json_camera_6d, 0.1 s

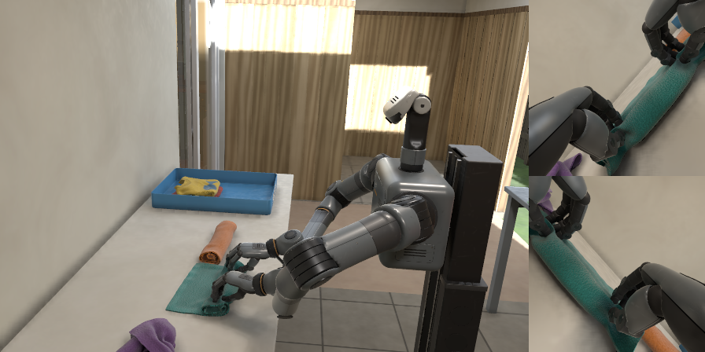R -100 320 1551, -58 74 35, -81 -50 -29, 3, tips 18 42 120, 25 61 124, 6 63 124, -14 58 121. L -124 370 1390, -57 75 34, 72 66 -22, 3, tips 18 -43 120, 25 -63 124, 6 -62 124, -14 -58 121. Base. Camera 1605, 3 -95 -30
{"right": {"position": [-0.100, 0.320, 1.551], "rotation": [0.041, 0.454, -0.890, -0.814, -0.501, -0.293], "gripper": 0.003, "thumb": [0.018, 0.042, 0.120], "index": [0.025, 0.061, 0.124], "middle": [0.006, 0.063, 0.124], "ring": [-0.014, 0.058, 0.121]}, "left": {"position": [-0.124, 0.370, 1.390], "rotation": [0.383, -0.117, 0.916, 0.723, 0.655, -0.219], "gripper": 0.003, "thumb": [0.018, -0.043, 0.120], "index": [0.025, -0.063, 0.124], "middle": [0.006, -0.062, 0.124], "ring": [-0.014, -0.058, 0.121]}, "base": [0.000, 0.000, 0.000]}

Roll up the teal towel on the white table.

{"right": {"position": [-0.100, 0.321, 1.552], "rotation": [0.041, 0.454, -0.890, -0.816, -0.499, -0.292], "gripper": 0.000, "thumb": [0.020, 0.061, 0.112], "index": [0.023, 0.044, 0.118], "middle": [0.006, 0.052, 0.121], "ring": [-0.014, 0.055, 0.121]}, "left": {"position": [-0.125, 0.370, 1.390], "rotation": [0.384, -0.117, 0.916, 0.724, 0.654, -0.220], "gripper": 0.000, "thumb": [0.021, -0.062, 0.111], "index": [0.023, -0.045, 0.118], "middle": [0.006, -0.053, 0.121], "ring": [-0.014, -0.056, 0.121]}, "base": [0.000, 0.000, 0.000]}
